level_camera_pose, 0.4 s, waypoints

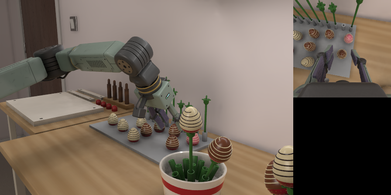R 66 263 762, 39 81 44, 75 -1 -66, 50. Base. Camera 358, 0 24 97, 100 1 0
R517566441539581544575499434050 B500500500

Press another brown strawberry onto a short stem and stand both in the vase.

R516571440538581544575500434050
